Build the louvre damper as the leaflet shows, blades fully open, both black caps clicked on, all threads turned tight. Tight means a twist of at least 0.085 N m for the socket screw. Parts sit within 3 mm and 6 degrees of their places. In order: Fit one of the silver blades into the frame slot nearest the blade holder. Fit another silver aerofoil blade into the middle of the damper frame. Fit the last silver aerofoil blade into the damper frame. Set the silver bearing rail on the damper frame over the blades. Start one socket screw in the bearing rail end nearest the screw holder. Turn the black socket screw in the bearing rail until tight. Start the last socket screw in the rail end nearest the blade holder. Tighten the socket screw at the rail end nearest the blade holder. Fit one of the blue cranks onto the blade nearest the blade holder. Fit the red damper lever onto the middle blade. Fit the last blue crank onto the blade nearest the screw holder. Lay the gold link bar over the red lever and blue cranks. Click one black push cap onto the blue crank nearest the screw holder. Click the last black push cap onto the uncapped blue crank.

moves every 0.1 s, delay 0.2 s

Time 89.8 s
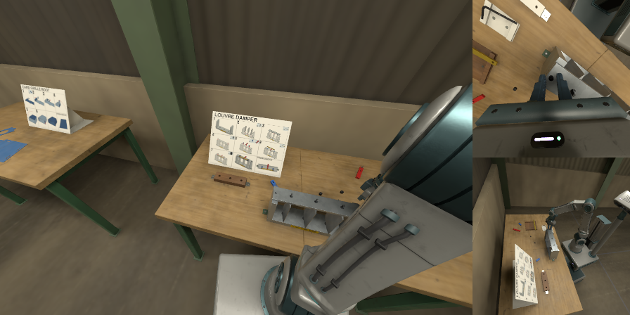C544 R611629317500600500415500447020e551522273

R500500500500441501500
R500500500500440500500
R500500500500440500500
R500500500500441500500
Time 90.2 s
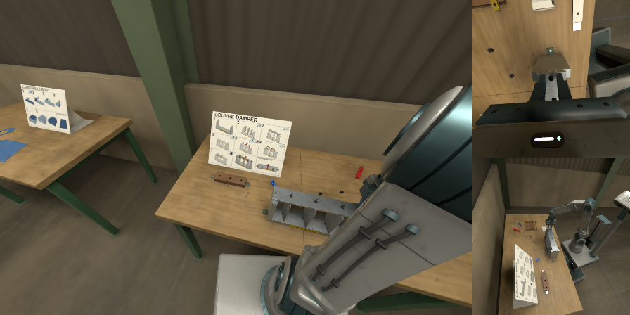C544 R611629317500600500482500402020e551522273

R500500501500441500500
R500500500500440500500
R500500499500440500500
R500500500500440500500
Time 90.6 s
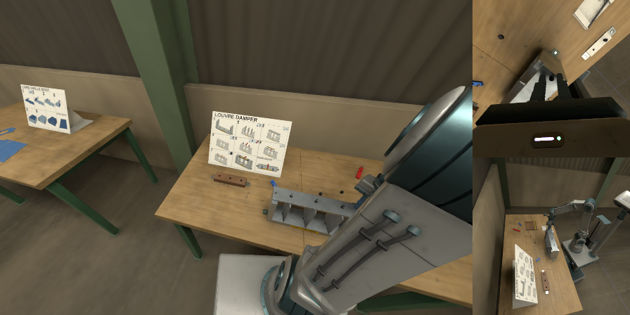C544 R610629317500600500561500420020e551522273

R500500501500441500500
R500500500500441500500
R500501500500441500500
R500501500500440500500
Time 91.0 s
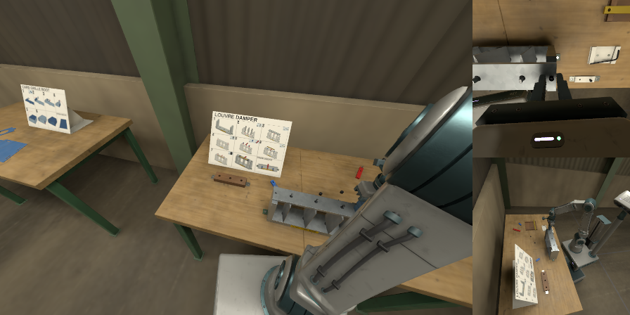C544 R610629317500600500598500481020e551522272

R500500500500444500500
R500500500500463500500
hold
R500500500
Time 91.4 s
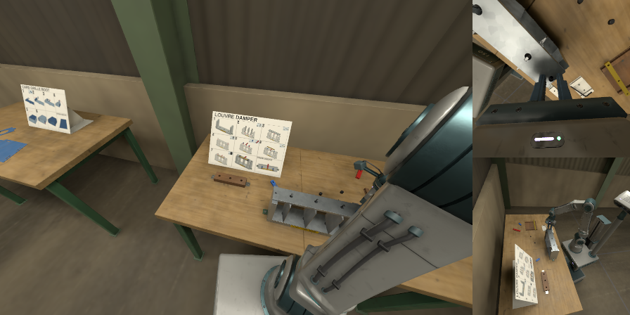C544 R611629317500600500576500565020e551522272

R500500500500500500480
hold
hold
hold
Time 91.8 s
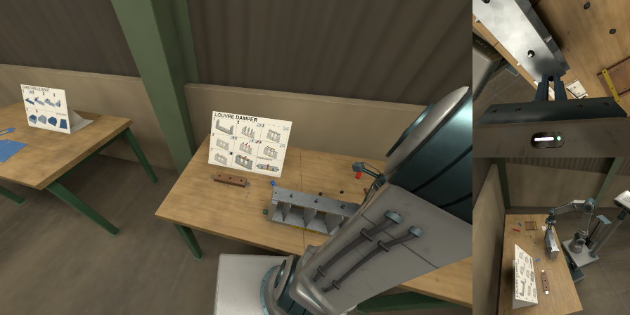C544 R610630317500600500572500569009e551522272

R500500500500504500500
R500500500500523500500
R500500500500545500500
R500500500500557500500
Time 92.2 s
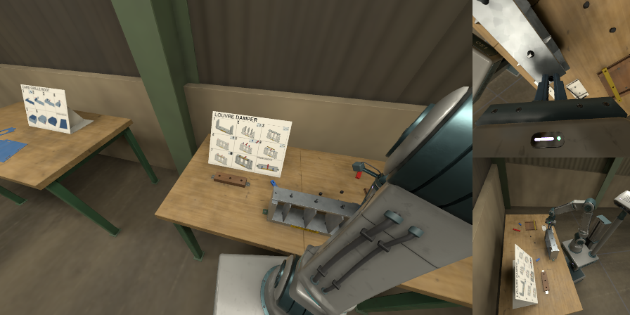C544 R610630317500600500575500566009e551522272

R500500500500559500500
R500500500500559500500
R500500500500560500500
R500500500500560500500
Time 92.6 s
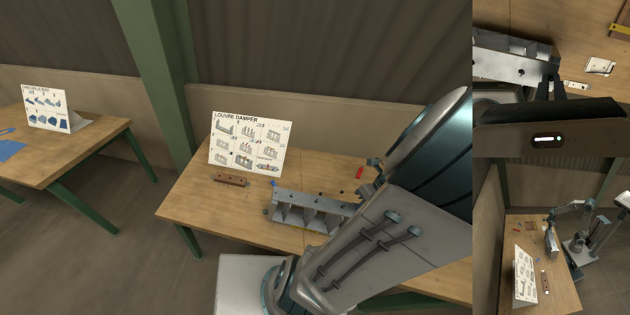C544 R611630317500600500600500494009e551522273

R500500500500560500500
R500500500500559500500
R500500500500559500500
R500500500500560500500
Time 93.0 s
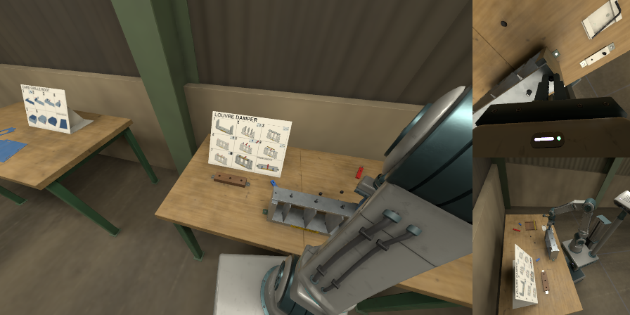C544 R611630317500600500562500422009e551522273

R500500500500560500500
R500500500500560500500
R500500500500559500500
R500500500500559500500
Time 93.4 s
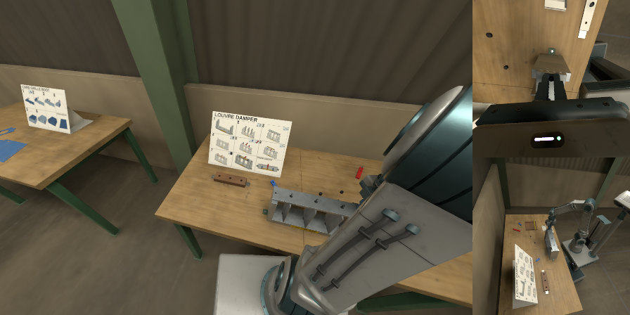C544 R611630317500600500484500401009e551522273

R500500500500560500500
R500500500500560500500
R500500500500560500500
R500500501500560500500
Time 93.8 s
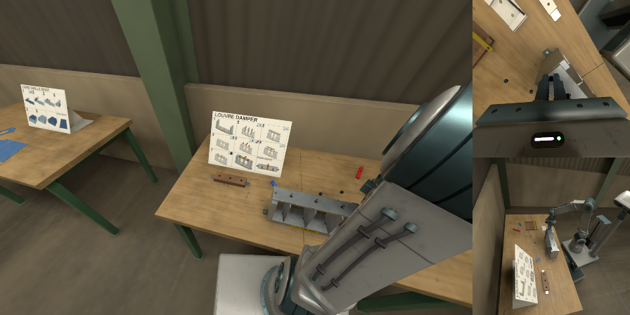C544 R611630317500600500416500445008e551522273

R500500500500560500500
R500500500500560500500
R500500500500556500500
R500500500499537500500
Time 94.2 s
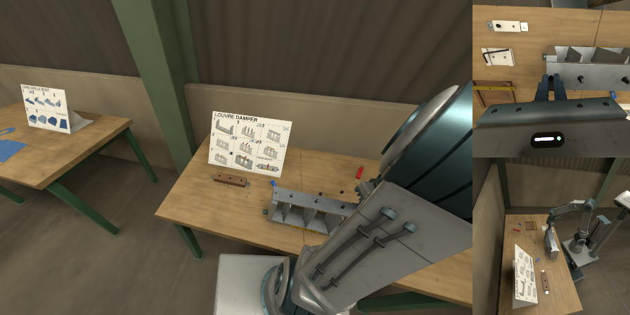C544 R611629317500600500403500525009e551522273

hold
R500500500500503500500
hold
hold
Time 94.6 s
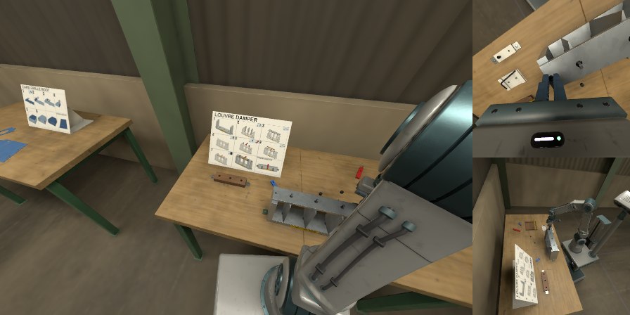C544 R611629317500600500422500563008e551522274

R500500500500500500518
hold
hold
hold
R500494500500499501500
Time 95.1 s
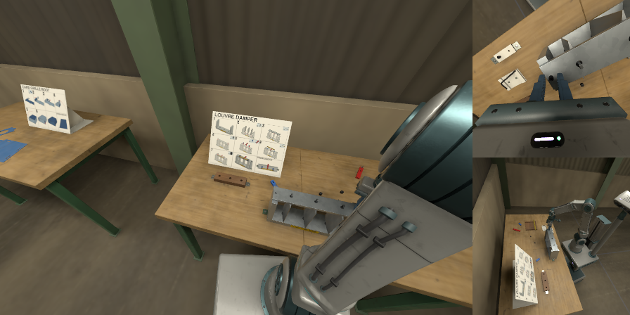C544 R611629317500600500422500563026e551522274

R500484500500496500500
R502478498500485500500
R505479494500469500503
R510487490500458500500
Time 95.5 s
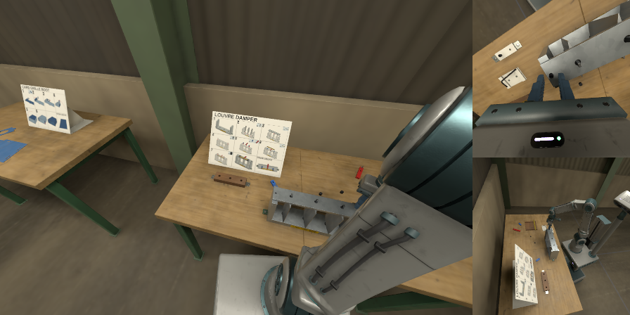C544 R611627317500600500421500562026e550522272

R513496488500455500500
R514503486500454500500
R516507485500454500500
R517510482500454500500
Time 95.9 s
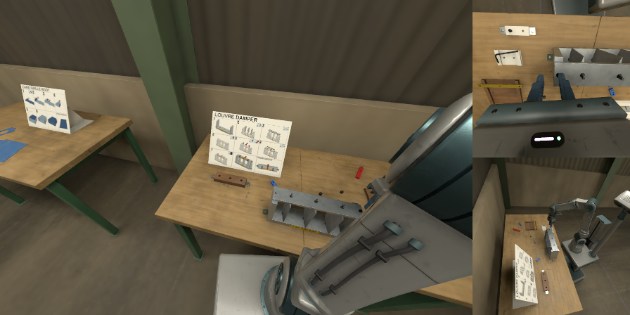C544 R615621313500600500400500507029e549521269

R518513482500453500500
R517515482500453500500e513503508
R518515482500454500500
R518515481500454500500
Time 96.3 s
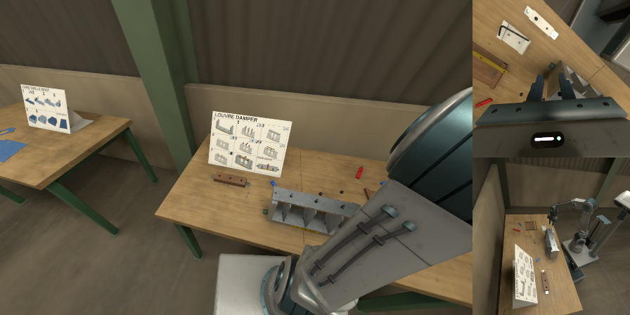C544 R622626306500600500416500445029e552522272

R518515482500453500500
R518515482499453500500
R519515482500453500500
R518515483500454500500
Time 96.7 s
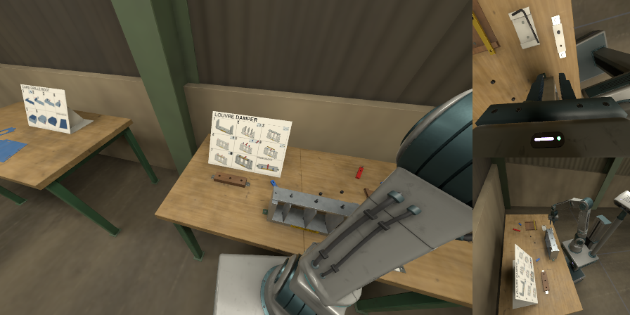C544 R628631299500600500459500409029e558523275

R518516483500454499500
R516518483500454499500
R515520484500453500500
R514522486500453500500
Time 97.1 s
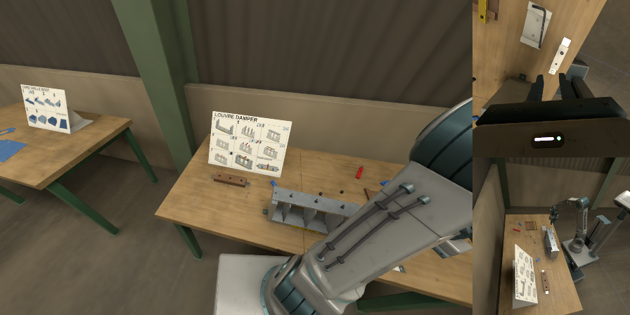C544 R636638291501600499530499405029e565525278

R513525488500453500500
R509527491500461500500
R504527495500473500500
R501520498500485499500
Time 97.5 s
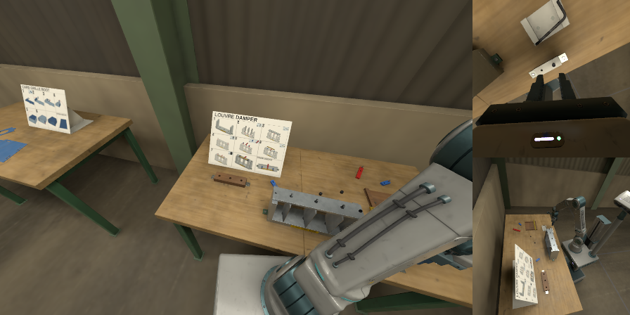C544 R642648286500600500582500442029e575529279

R500510500
hold
R500500500
hold
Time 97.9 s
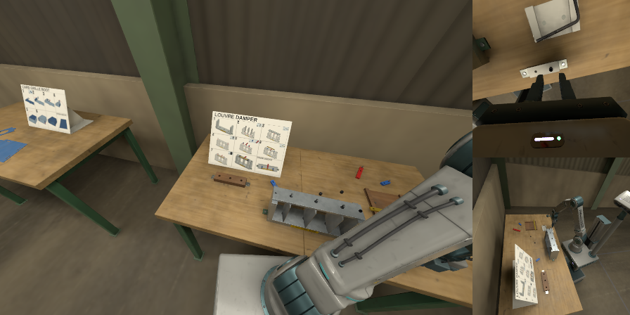C544 R642655285501600500591499459029e581531279

R500501500
R500506500
R500514500
R500522500
R499526500
R499522500
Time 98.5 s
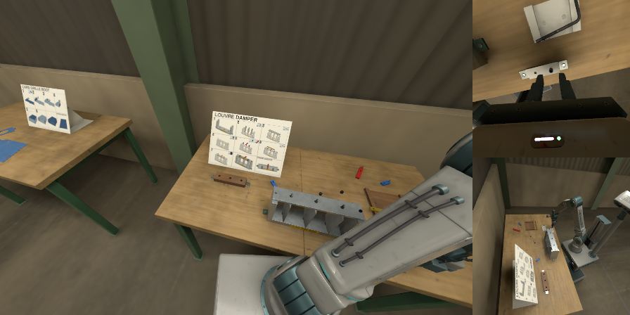C544 R642657285501600500591499458029e583532280

R500515500
R500507500
hold
hold
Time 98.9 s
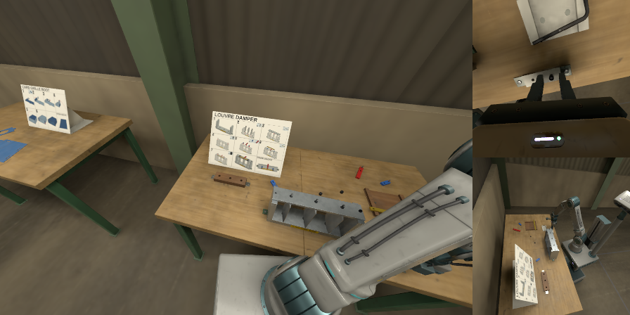C544 R642666285501600500591499458029e589536281

R500500500500500500471
hold
hold
hold
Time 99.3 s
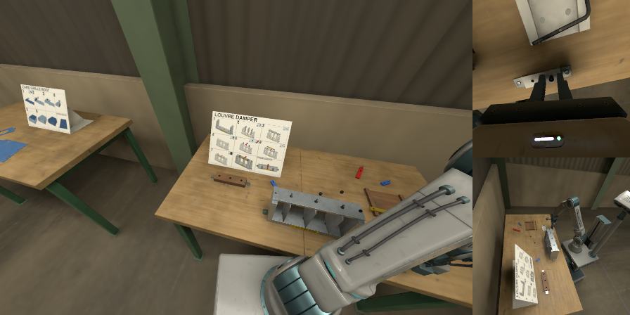C544 R642667285501600500591499458021e589536281

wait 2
R500488500
R500475500500499500500
R498459501500493500500
R495451503500485501500
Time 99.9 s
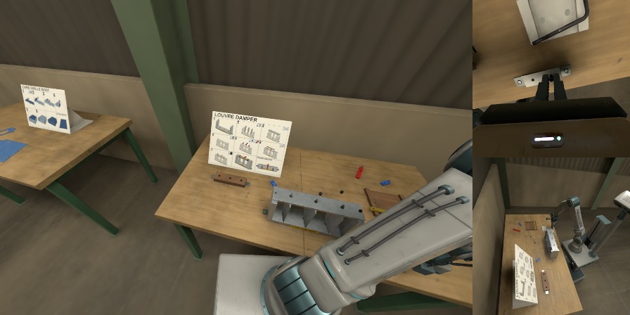C544 R642666285501600500591499458009e588536281

R489447506500475500500
R481449509500468500500
R472454513500463500500
R466459516500461501500
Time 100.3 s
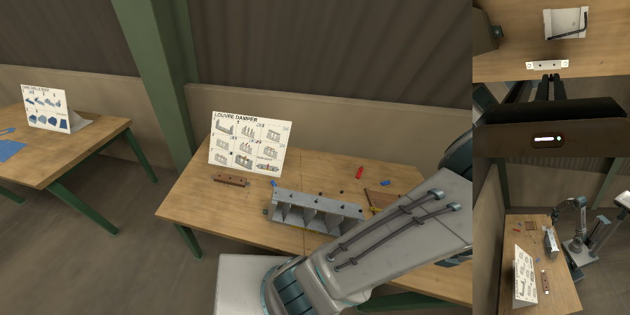C544 R639644287501600500598499483009e575528276

R461466519500460501500
R458470522500460501500
R455475523500460500500
R453478523500460500500
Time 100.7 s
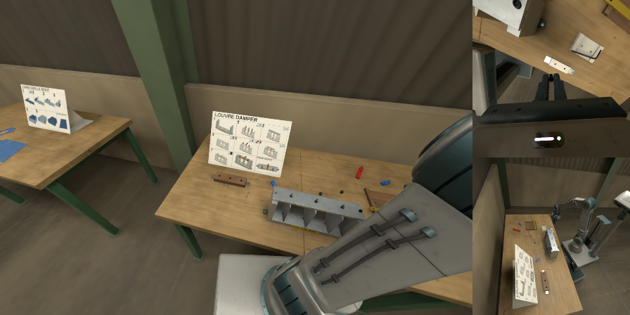C544 R625628294500600501593499537009e556522269

R452482523500460501500
R451484524500461501500
R451487525500462501500e472502484
R450488525500462501500e475503485
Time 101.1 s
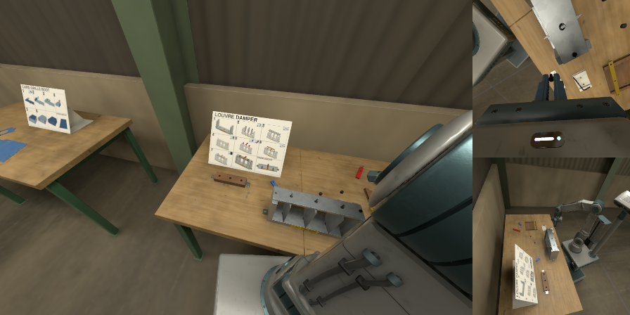C544 R606619303500600501559499581009e540521261

R450490525500462501500
R450491525500462501500
R450492525501462501500
R450493526501462501500
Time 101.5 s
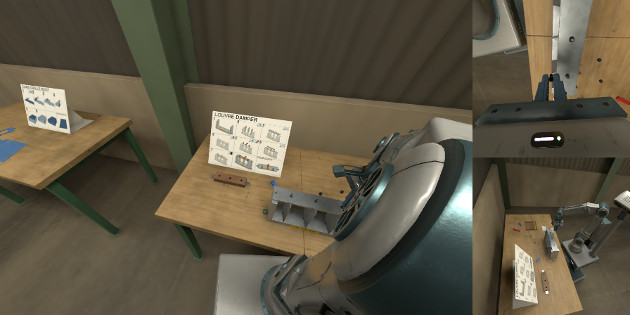C544 R588615312500600500515500599009e530522254

R450495526500461501500
R450496526500460501500
R449499526500458501500
R450503526501457501500e508497507
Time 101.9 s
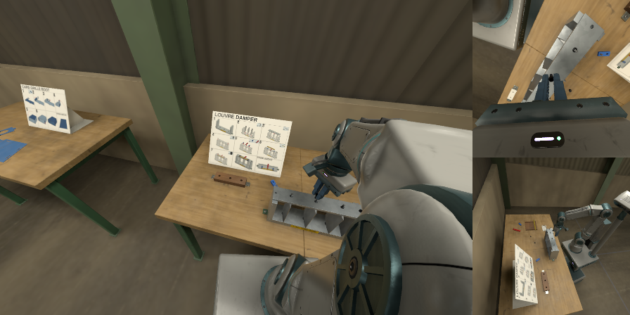C544 R565612323500600500455500590009e528523249

R453511524501457501500e510497515
R458519522500459501500
R471524515500469501500
R486524508500481501500
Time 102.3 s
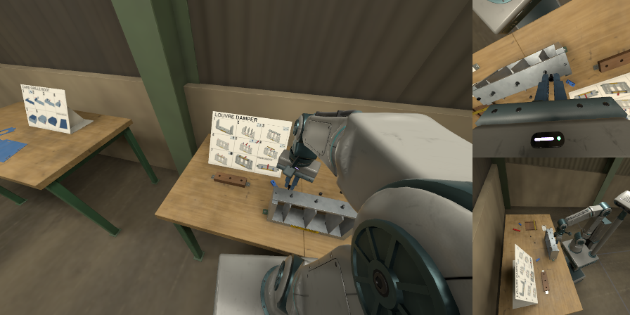C544 R546614333499600500413500548009e531522251

R496516503501492501500
hold
hold
hold
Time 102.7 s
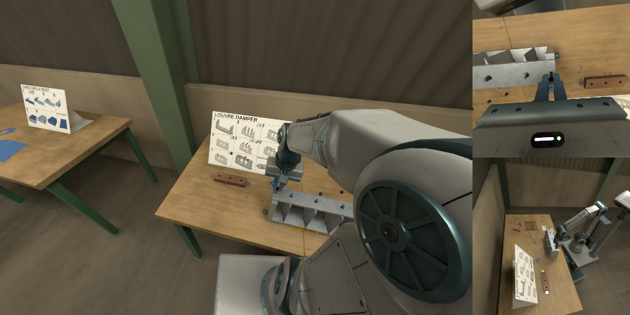C544 R540622335499600499403499526009e535521258

hold
hold
R501500501
hold
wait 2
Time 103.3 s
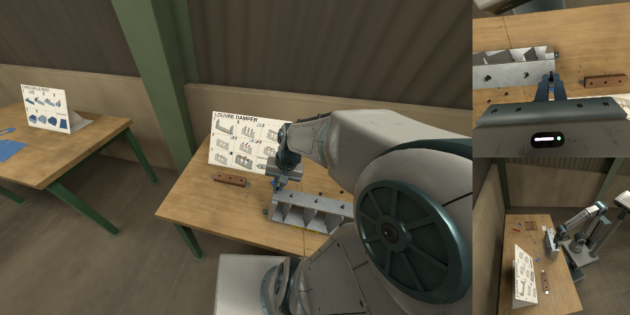C544 R540622336499600500403499526009e535521258

R500505500
R500509501
R500510501
R500507500
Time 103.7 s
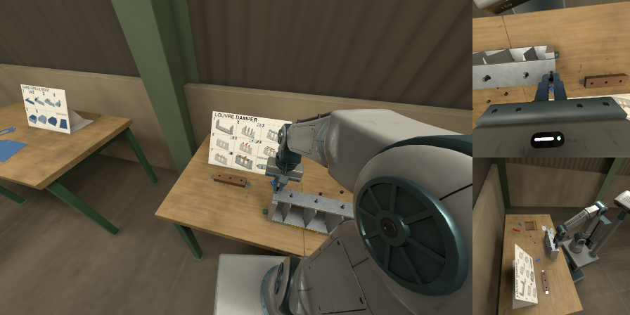C544 R540623336499600500403499526009e536521259

R500506499
R500506500
R500506501
R500505500
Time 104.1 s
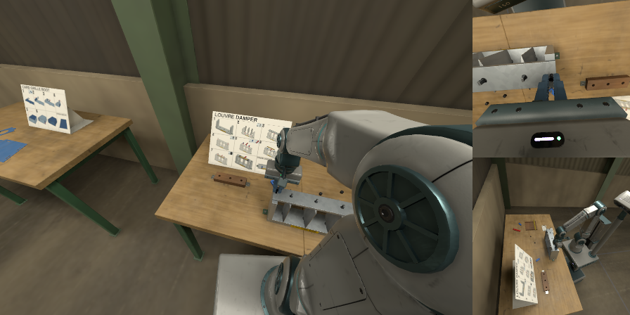C544 R540627336499600500403499526009e536521261

R500505499
R500505499
hold
hold
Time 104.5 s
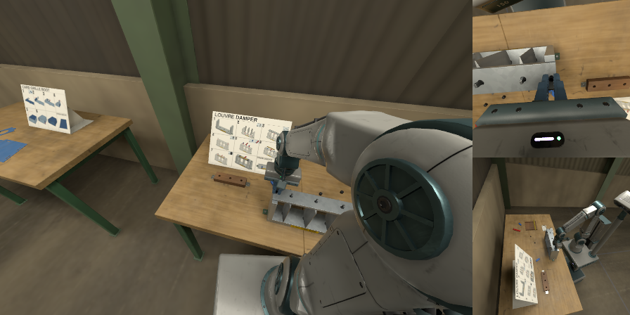C544 R540629336499600500403499526009e537521262

R500502500500523500500
R500502500500546500500
R500502500500558500500
R500502500499559500500
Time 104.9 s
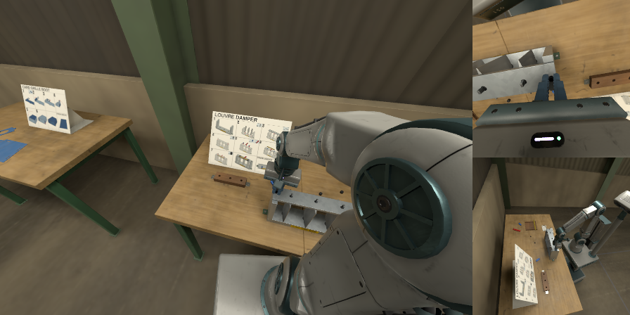C544 R540629336499600500410499544009e537521262

R500502500499560500500
R500502500499560500500
R500502500500560500500
R500502501500560500500
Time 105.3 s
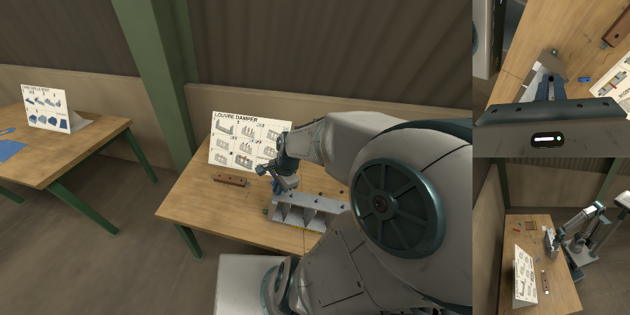C544 R540629336499600500471499596009e536521262

R500502501499560500500
R500502501499559500500
R500502501500560500500
R500502501500560499500e495501501
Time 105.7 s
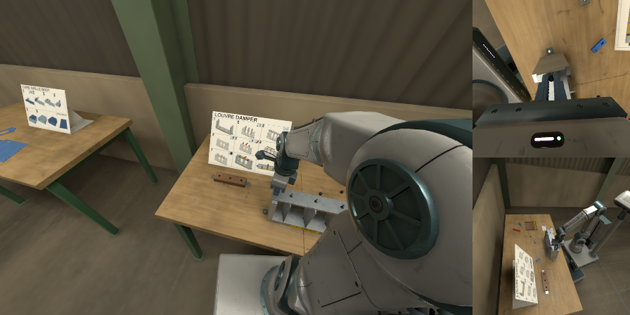C544 R540629336499600500551501586009e536521262

R500502501500560499500
R500502501500560500500
R500502501500560500500
R500502501500559500500
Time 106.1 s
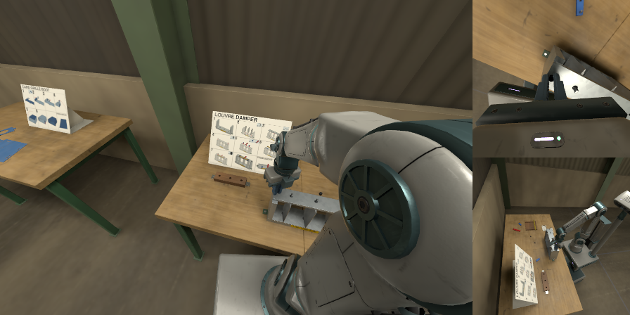C544 R540629336499600500595501530009e534521262

R500502501500559500500
R501502501500560500500
R501502501500560500500
R501502501500560499500
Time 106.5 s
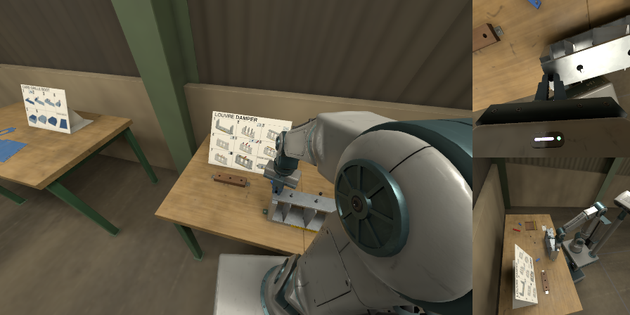C544 R540629336499600500587501451009e533521263

R501502501500560499500
R501502501500560499500e493500501
R501502500500560499500
R501502500500560499500
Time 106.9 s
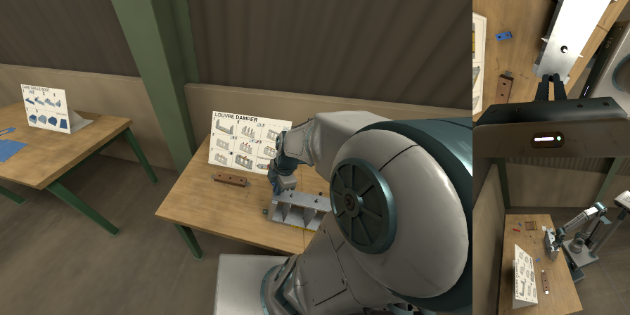C544 R540629336499600499522500403009e533521263

R501502500500559499500
R501502500500559500500
R501502500500560500500
R501502500500557499500
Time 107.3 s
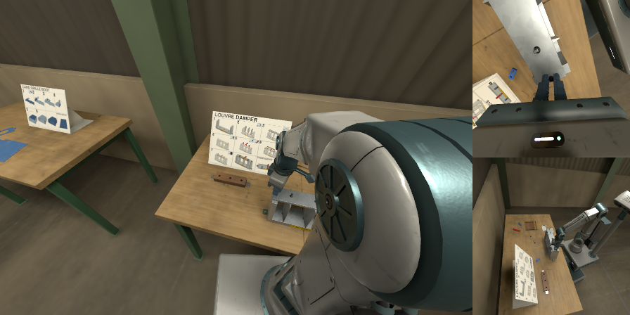C544 R540629336499600500443499418009e530522263

R500502500500537499500
hold
R500502500500503500500
hold
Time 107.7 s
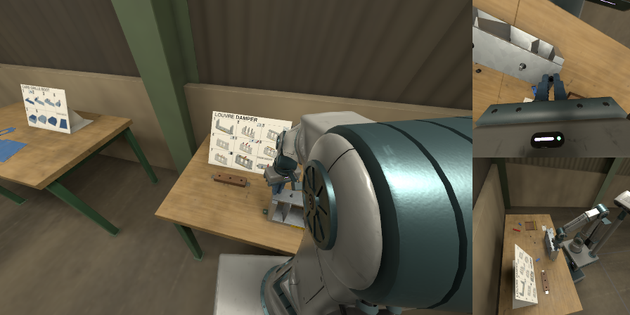C544 R540629336499600500403499476009e527522263

hold
R500502500500500500511
hold
hold
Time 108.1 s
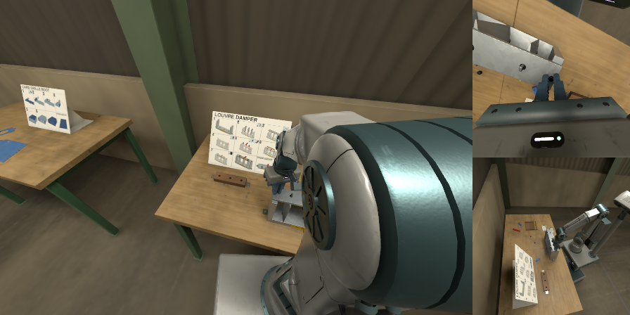C544 R540629336499600500403499477009e527522263

hold
R501499500500488500500
R501499500500466500500
R500500500500449500500
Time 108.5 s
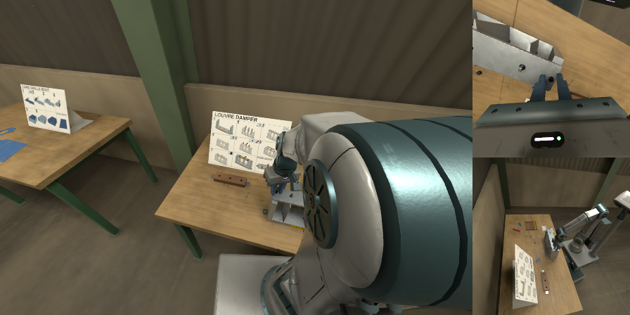C544 R540629336499600500403499477020e527522263

R500500500500442500500
R500500500500441500500
R500499500500441501500
R500500500500442501500
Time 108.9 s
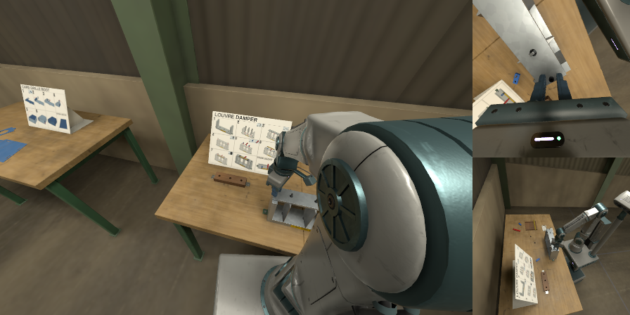C544 R540629336499600500433499426020e530521263

R500500500500442500500e501500500
R500500500500441500500
R500499500500441500500
R500500500500441500500
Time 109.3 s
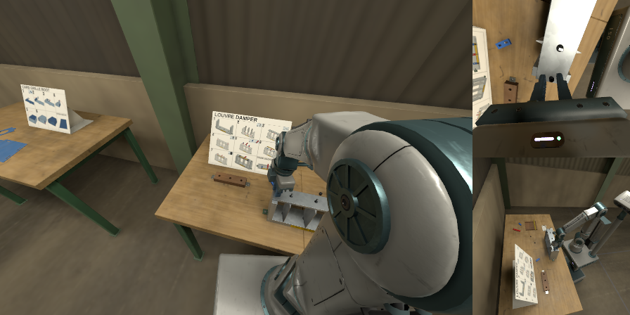C544 R540629336500600500518500402020e532521263

R501500500500441500500
R500500500500441500500
R500500500500442500500
R500500500500442500500
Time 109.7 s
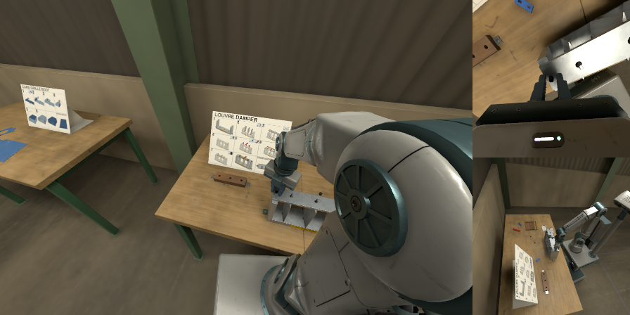C544 R540629336500600500579500439020e533521262

R500500500500441500500
R500500500500441500500
R500500500500441500500
R500500500500441500500
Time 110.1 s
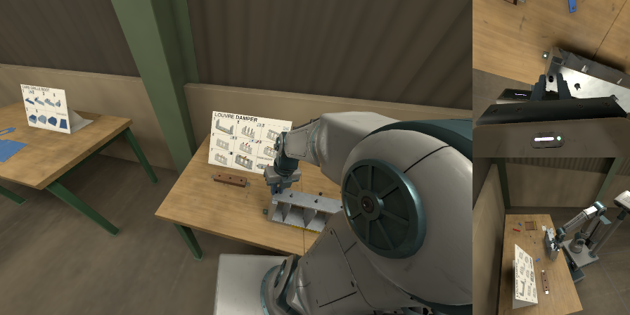C544 R540629336499600501597500526020e535521262

R500500500500441500500
R500500500500442500500
R500500500500442500500e499500500
R500500500500441500500
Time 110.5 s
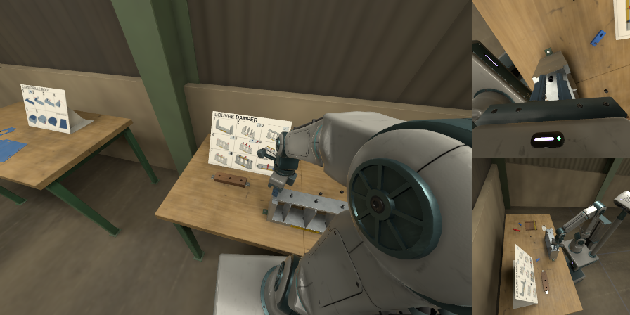C544 R540629336499600500546500589020e536521262

R500499500500441500500
R500499500500441500500
R501500500500442500500
R500501500500442500500
